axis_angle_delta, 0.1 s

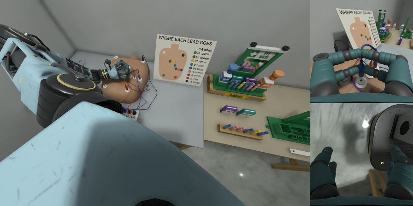R -52 -290 510, -5 0 -100, -5 100 0, 112, tips 19 -66 131, 19 66 131, -19 66 131, -19 -66 131. L 385 475 961, 89 -45 -5, -45 -89 -1, 0, tips 19 5 107, 19 -6 107, -19 -11 107, -19 11 107. Base. Head 40 62. Camera 99 43 1439, 36 30 -88, 64 -77 0

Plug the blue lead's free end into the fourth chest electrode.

right position: 0.0 0.0 0.0; thumb: 0.0 0.0 0.0; index: 0.0 0.0 0.0; middle: 0.0 0.0 0.0; ring: 0.0 0.0 0.0
left position: 0.0 0.0 -0.8; rotation: 0.64 0.68 0.36 0.2; thumb: 0.0 -0.7 -0.6; index: 0.0 1.3 -1.1; middle: 0.0 1.4 -1.1; ring: 0.0 -1.4 -1.1
base: 0.0 0.0 0.0
